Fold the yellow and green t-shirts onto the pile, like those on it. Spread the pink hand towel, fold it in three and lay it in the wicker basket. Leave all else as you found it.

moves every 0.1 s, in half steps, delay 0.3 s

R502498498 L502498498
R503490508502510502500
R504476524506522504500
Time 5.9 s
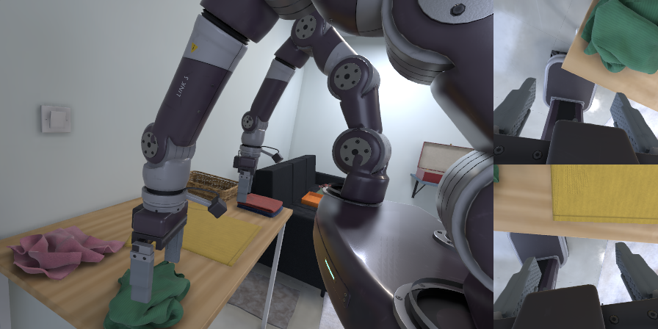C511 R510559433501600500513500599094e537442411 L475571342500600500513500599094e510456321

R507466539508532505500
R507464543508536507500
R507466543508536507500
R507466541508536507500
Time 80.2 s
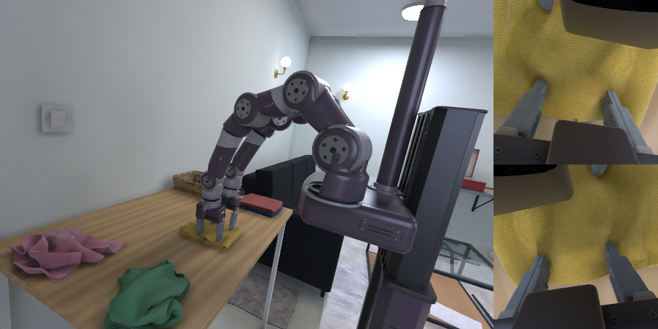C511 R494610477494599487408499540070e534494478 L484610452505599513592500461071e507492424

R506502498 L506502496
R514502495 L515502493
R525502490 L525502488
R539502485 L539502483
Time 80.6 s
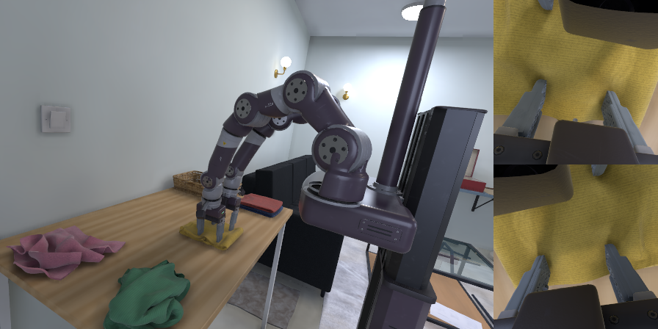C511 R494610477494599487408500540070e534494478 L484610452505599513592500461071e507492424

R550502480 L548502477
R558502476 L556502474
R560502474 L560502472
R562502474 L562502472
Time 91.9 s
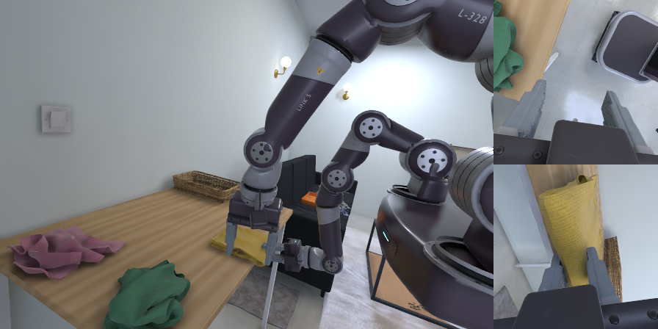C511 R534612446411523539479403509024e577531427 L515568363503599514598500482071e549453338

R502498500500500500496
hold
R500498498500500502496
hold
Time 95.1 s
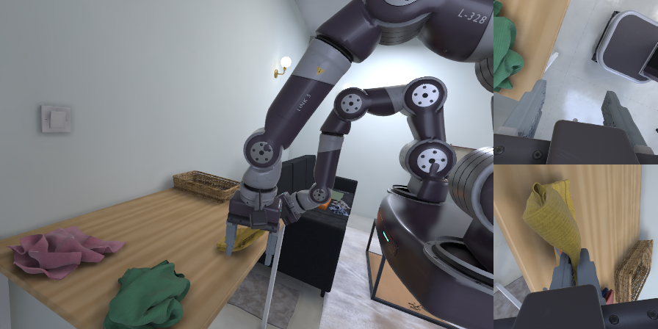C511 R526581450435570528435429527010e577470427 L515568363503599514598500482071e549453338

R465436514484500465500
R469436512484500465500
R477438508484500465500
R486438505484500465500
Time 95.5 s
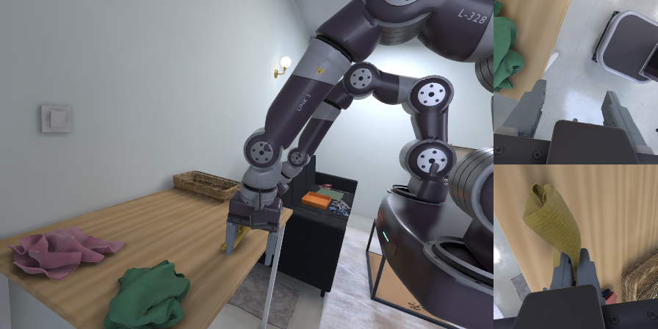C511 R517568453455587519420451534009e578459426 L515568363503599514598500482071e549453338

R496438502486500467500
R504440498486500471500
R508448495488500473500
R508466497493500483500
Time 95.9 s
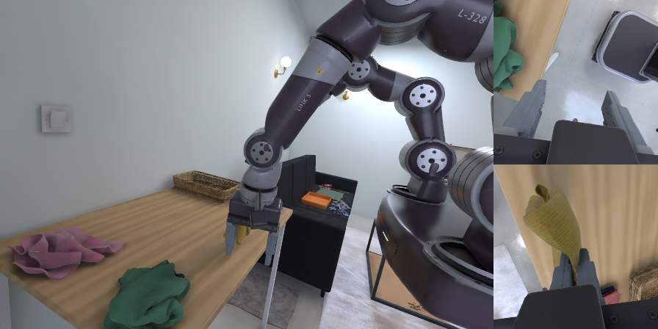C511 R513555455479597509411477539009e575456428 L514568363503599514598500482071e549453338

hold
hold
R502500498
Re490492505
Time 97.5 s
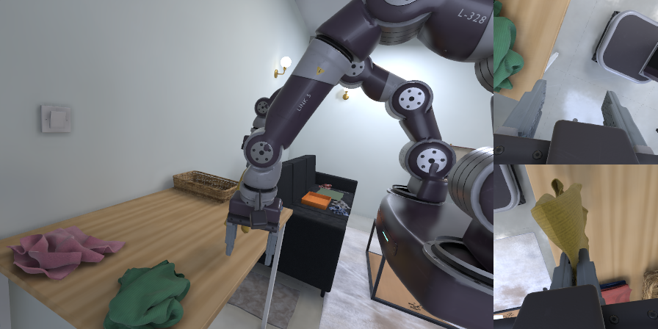C511 R514547455493600503408493540009e573455429 L515568363503599514598500482071e549453338

hold
hold
hold
hold
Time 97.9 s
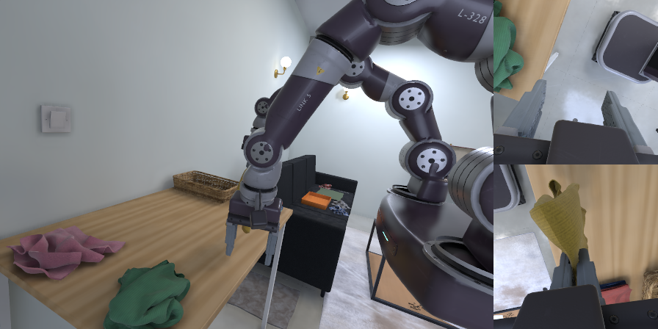C511 R514547455493600503408493540009e573455429 L515568363503599514598500482071e549453338

hold
hold
hold
hold
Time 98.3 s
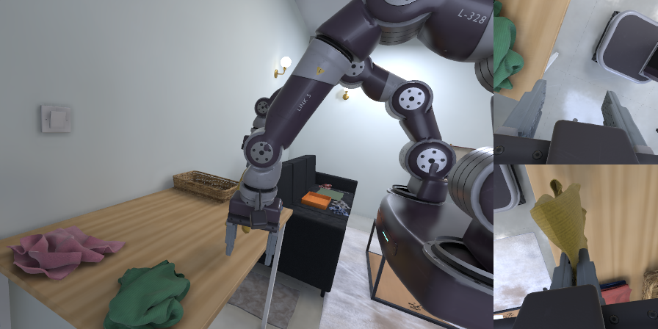C511 R514547455493600503408493540009e573455429 L515568363503599514598500482071e549453338

hold
hold
R502498498498514500500 L498496506504502500524
R502498498498530500500 L493494512506502498500
R502498500496544500500 L491494513508502499500
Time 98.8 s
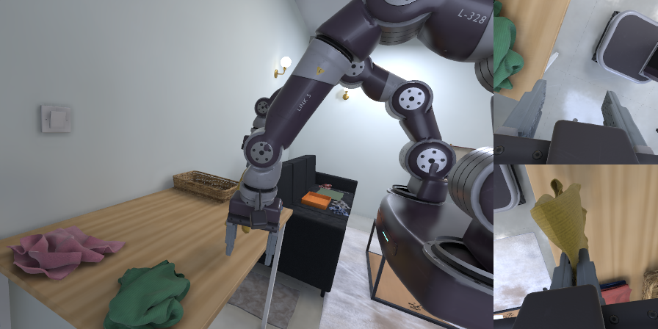C511 R514547455493600503408493540009e573455429 L515568363503599514598500482071e549453338

R502498500496554502500 L491494513508502499500
R502498498496566502500 L491494513508502499500
R502496498496574502500 L491494513506502498500
R502496498494580504506 L493494514508504499500
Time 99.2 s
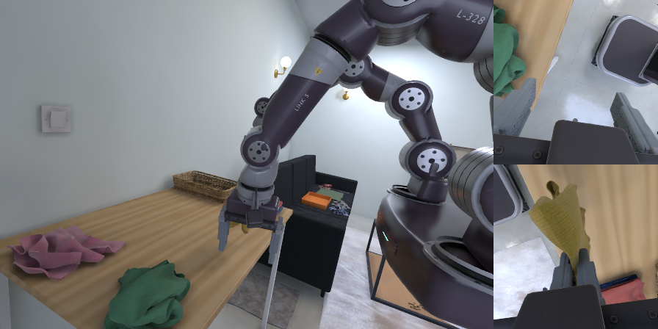C511 R514547455494600503420494560009e573455429 L513567365504598518598500480094e548454338

R502498500494586504500 L491494513508504499500
R502498500494588502500 L491494513508502499500
R502498498494586502500 L491494513508502499500
R502498498494586504500 L491494513508502499500
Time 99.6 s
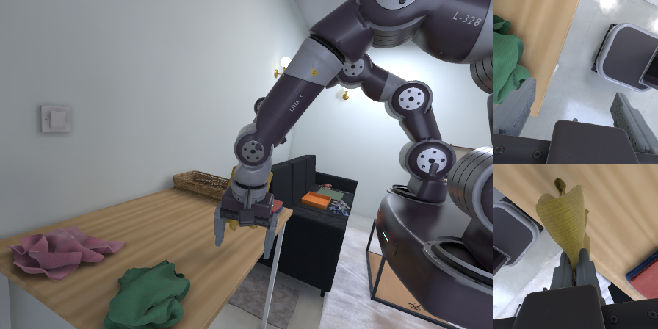C511 R514547454493600503463495593009e573455429 L511566368505597523598500478094e546455338

R502498498494586504500 L493492512508502499500
R502498498494588504500 L493492514508502499500
R502498498494588502500 L493494514506504498500
R502498500494586502500 L491494513506504498500
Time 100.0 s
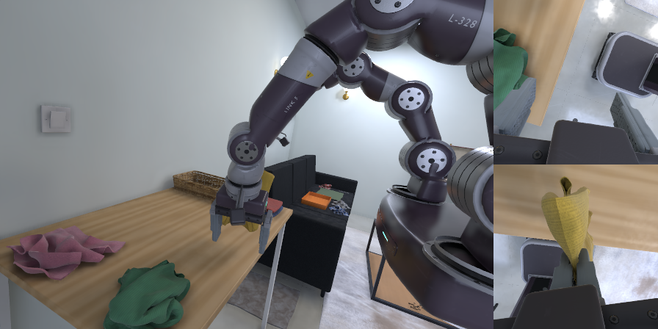C511 R514547455494600503525499597009e573455429 L508565371507596528597500477094e545456338

R502498500494586504500 L491494513508502499500
R502498500494588504500 L491494513508502499500
R502496498494586504500 L491494513508502499500
R502498498494584504500 L491492513508502499500
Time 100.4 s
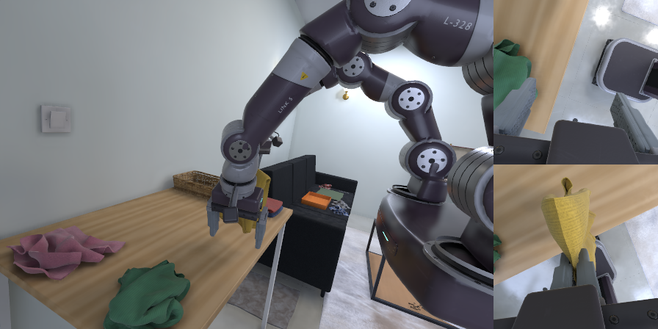C511 R514547454494600503571502570009e572455429 L507564374509594532597500475094e544457338

R502498498494580502500 L491492513508502499500
R502498500496572502500 L491494513508502499500
R502498500496562502500 L491494513508502499500
R502498498496550502500 L491494513508504499500
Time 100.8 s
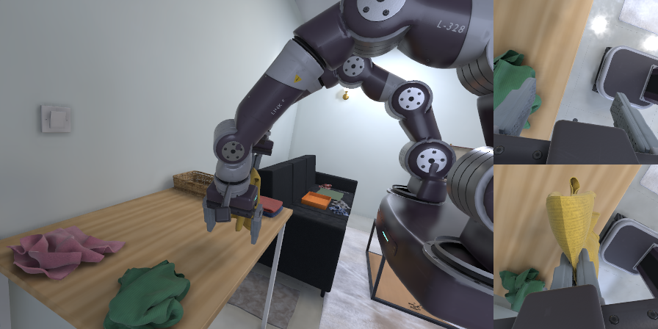C511 R514547454493600503599506508008e573455429 L504563377511592538596500473094e542458338

R502498498498538502500 L493492514508504499500
R502498498500522502500
L500496502
R504496500500502500500
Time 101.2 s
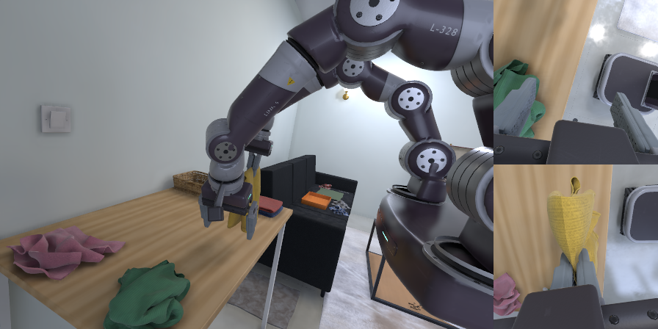C511 R514547454494600502594507467008e573455429 L502562380513590542596500471094e540460338

R502496500
hold
hold
hold
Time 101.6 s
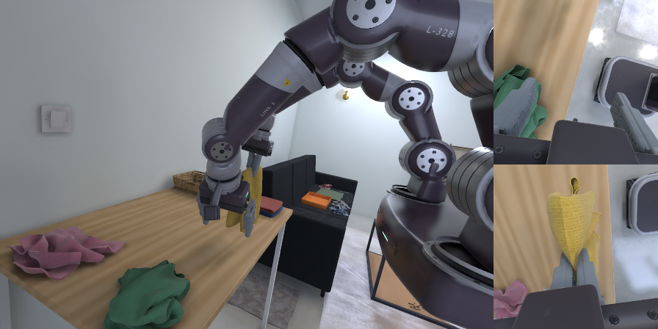C511 R514547455493600503592507460008e573454429 L501562381513589544596500471094e539460338

hold
hold
hold
hold
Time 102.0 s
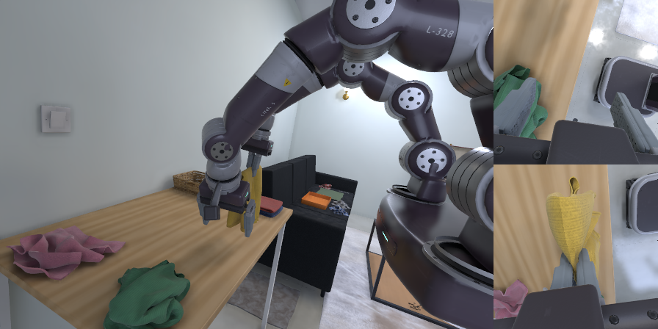C511 R514547455493600503592507461008e573454429 L501562381513589544596500471094e539460338

hold
hold
B500499500
B502494500
B504485500
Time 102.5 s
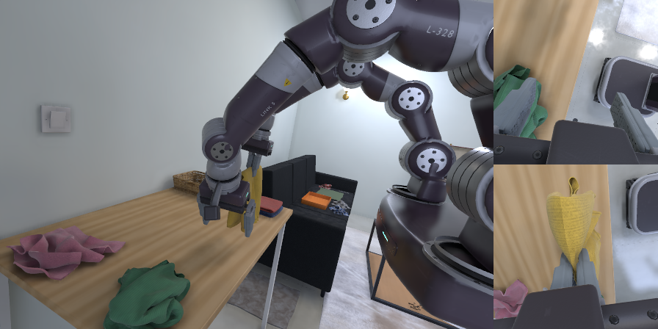C511 R514547455493600503592507461008e573454429 L501562381513589544596500471094e539460338

B507474500
B509465501
B512456501
B514449501
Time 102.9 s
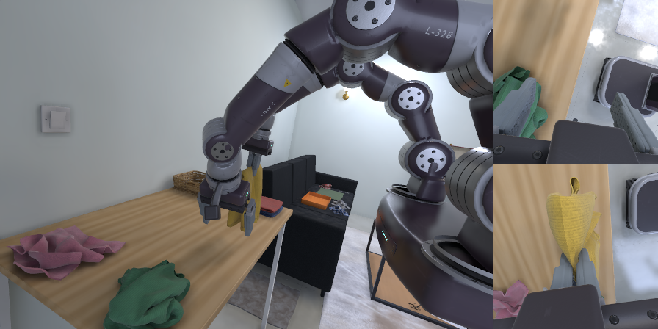C511 R514546456494600504592507461008e573454431 L501562382513589544596500471094e540460341

B516443501
B517438501
B518434501
B518431501
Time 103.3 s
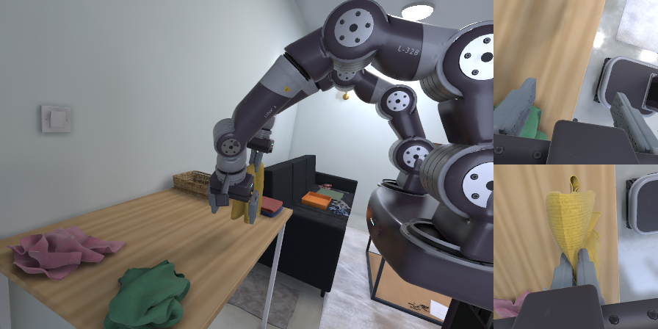C511 R516547475493600503592507461008e575455449 L504562401513589544596500471094e542460359

B519431500
B519432500
B518434501
B517437501
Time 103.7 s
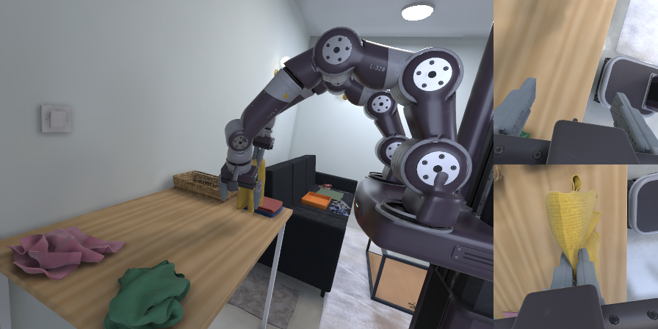C511 R520547506494600503592507461008e580454484 L508562432513589544596500471094e547460394

R504498494 B516441503
B514445507
B510454503
B507463499
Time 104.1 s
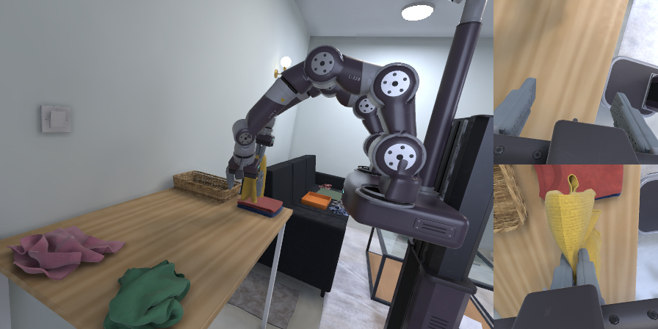C511 R521547530494600503592507460008e584454504 L509562456514589544595500470094e550460414

B506474498
R490504493500500498500 B506487497
hold
hold
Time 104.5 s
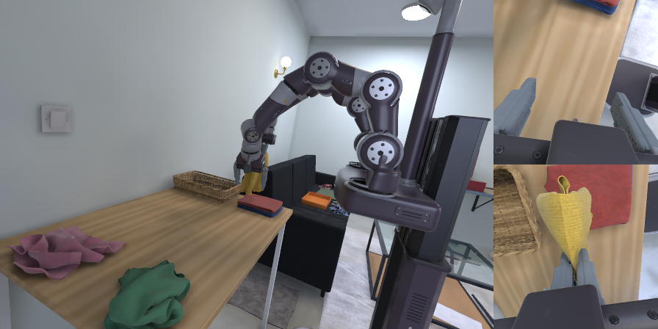C511 R528546552493600503592508462008e590452527 L516561478512589543596501472094e558458436

hold
hold
hold
hold
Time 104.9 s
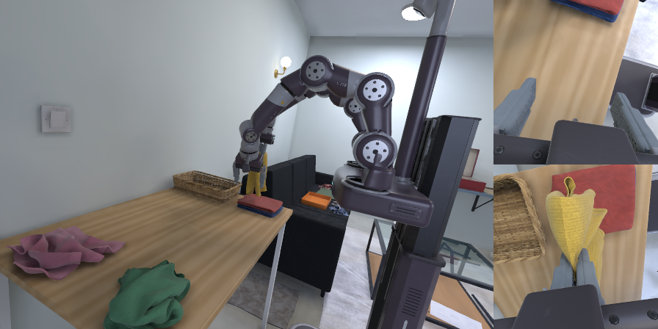C511 R525547553494600503592507461008e589452528 L513562479513589544596500471094e556458438

hold
hold
hold
hold
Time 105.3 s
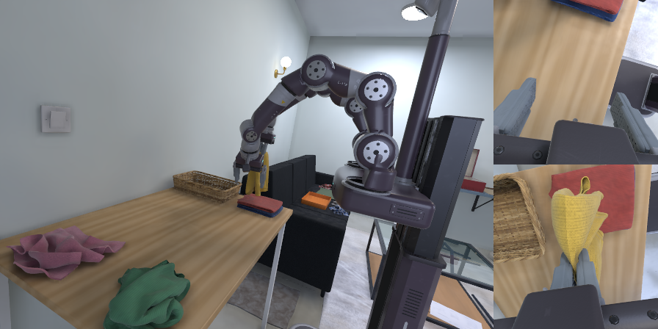C511 R526546554494600503592507461008e589452529 L514561480513589543596500471094e556458438

L506500500
R506502502
hold
hold
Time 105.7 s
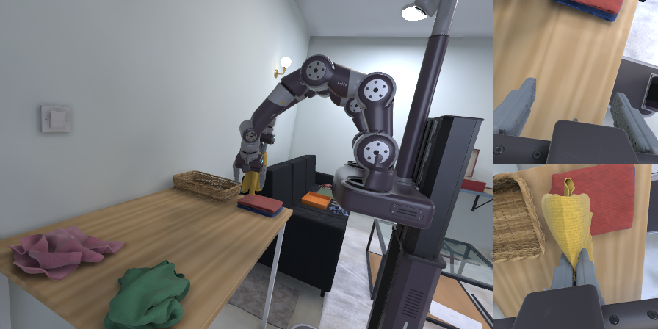C511 R526546553494600503592507461008e589452529 L514562479513589544596500471094e556458438

hold
hold
hold
hold
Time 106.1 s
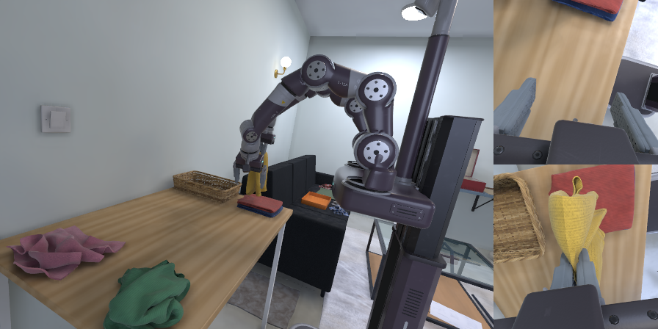C511 R526547553494600503592507461008e589452529 L514562479513589544596500471094e556458438

hold
hold
hold
hold
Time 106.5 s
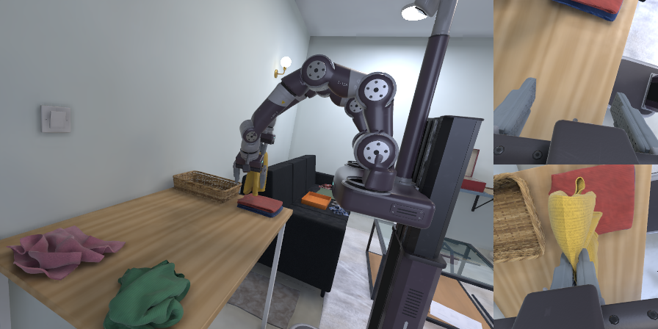C511 R526547553494600503592507461008e589452529 L514562479513589544596500471094e556458438

hold
hold
hold
hold
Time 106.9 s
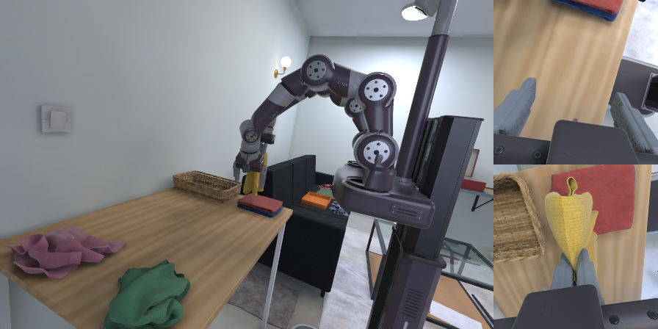C511 R526547553494600503592507461008e589452529 L514562479513589544596500471094e556458438

hold
hold
hold
hold
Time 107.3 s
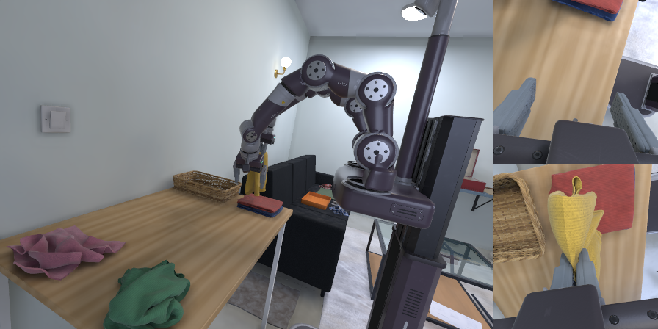C511 R526547553494600503592507461008e589452529 L514562479513589544596500471094e556458438

hold
hold
hold
hold
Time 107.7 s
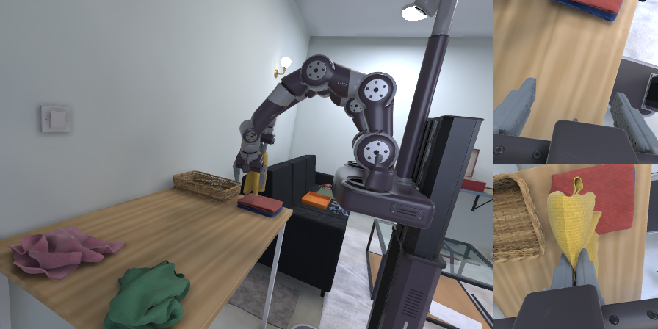C511 R526547553494600503592507461008e589452529 L514562479513589544596500471094e556458438

hold
hold
hold
hold
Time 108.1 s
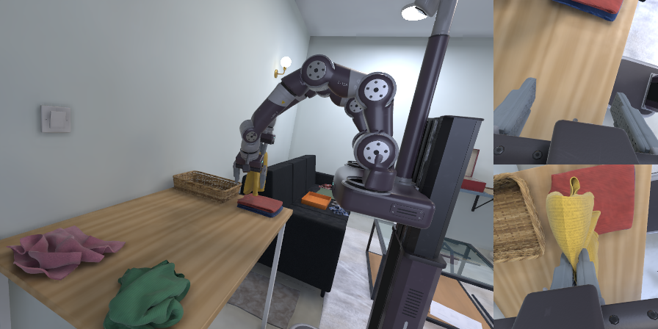C511 R526547553494600503592507461008e589452529 L514562479513589544596500471094e556458438

hold
hold
hold
hold
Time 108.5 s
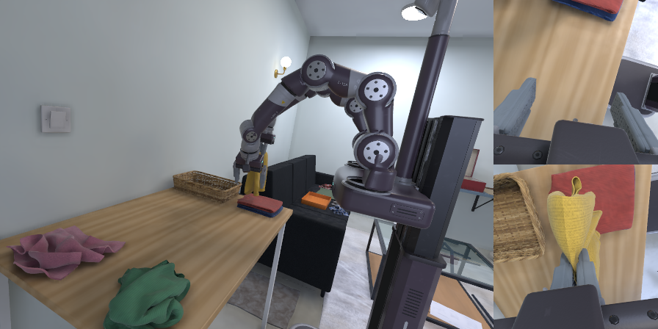C511 R526547553494600503592507461008e589452529 L514562479513589544596500471094e556458438

hold
R506508504505500512500
R506516506510502525500
R505518508512502531500
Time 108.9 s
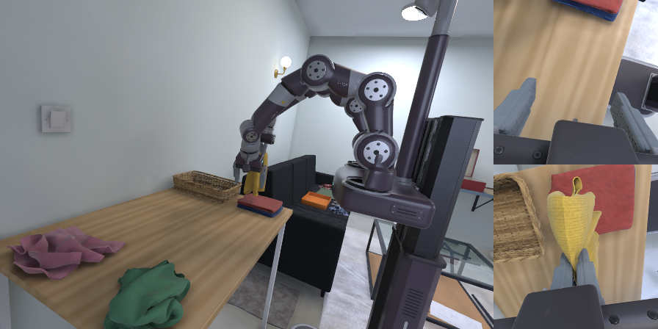C511 R526547553494600503592507461008e589452529 L514562479513589544596500471094e556458438

R505516508514502531500
R507518509514502531500
R509518511514502531500
R509518517514502531500
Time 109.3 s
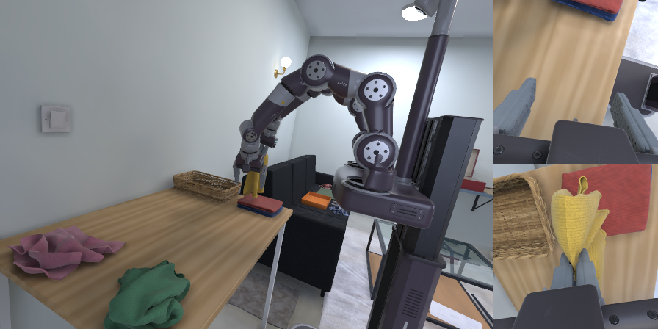C511 R526549554480598509590521461008e593450527 L514562479513589544596500471094e556458438

R512516525514502531500
R513520519514500531500
R507518513512498531500
R509516521512500533500
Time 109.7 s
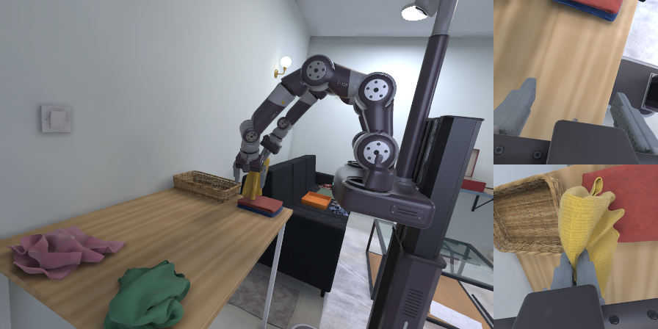C511 R527553556460590520582544463008e597449526 L514562479513589544596500471094e556458438

R509516517512502529500
R507510513509502519506
hold
R506500504502500502500
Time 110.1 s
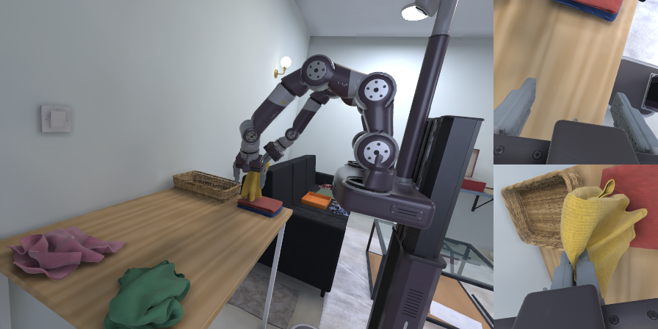C511 R527557556440575527568566469008e598455526 L514562479513589544596500471094e556458438

hold
hold
hold
hold
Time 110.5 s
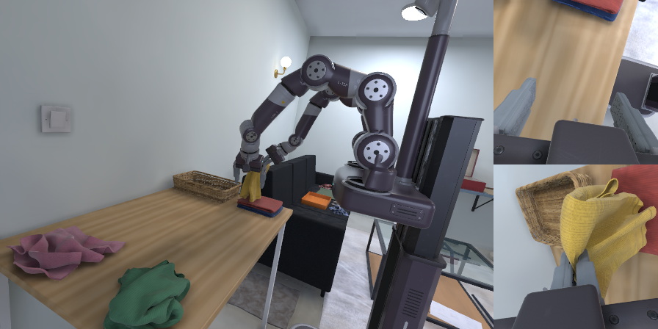C511 R527558557436571530564571470008e598455526 L514562479513589544596500471094e556458438

hold
R505502508
R507504511
hold
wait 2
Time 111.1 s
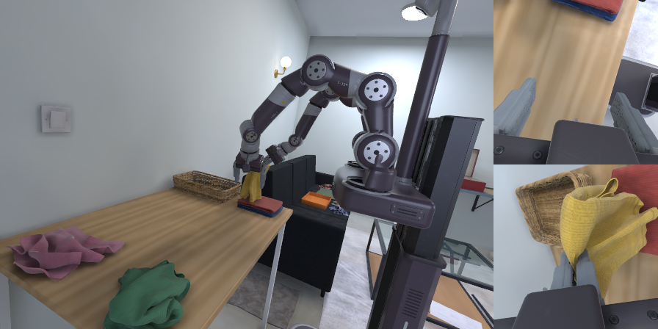C511 R527558557436571530564570470008e598456527 L514562479513589544596500471094e556458438

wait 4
R487496515503500508500
R466492524507500517500
R454494531509500519500
R452502531509500519500
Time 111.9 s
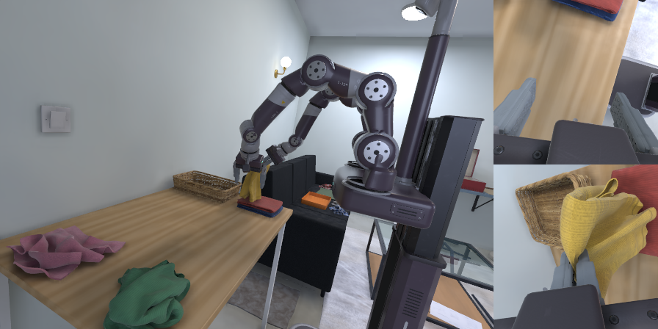C511 R527558557436571530564571470008e597456527 L514562479513589544596500471094e556458438

R458510527509500517500
R468514520507500515500
R483520511505500512500
R502524504503500508500
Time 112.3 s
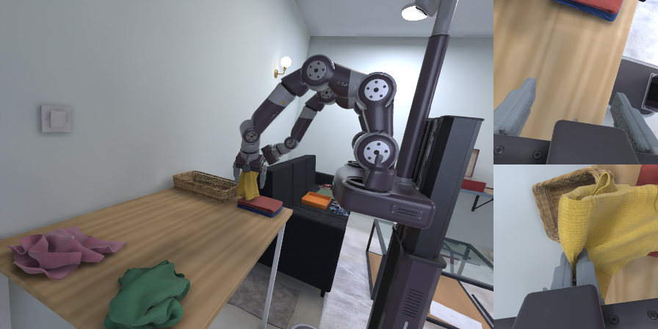C511 R518557562429562533556579474008e593461529 L514562479513589544596500471094e556458438

R529526494504500506500
R551526486504500506500
R564526479504498506500
R566528479503498508500
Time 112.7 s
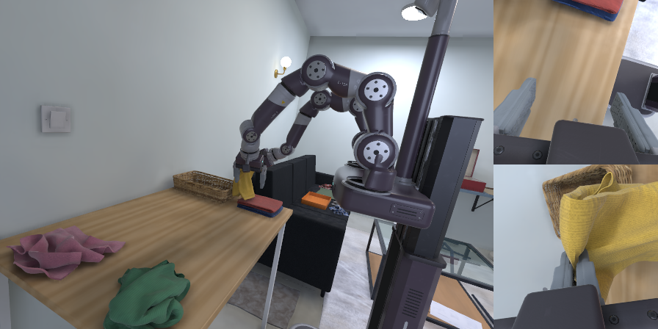C511 R513562564424554535549584477008e589468531 L514562479513589544596500471094e556458438

R564532479503498508500
R562536480505500508500
R560538480505500510500
R555538482503498510500
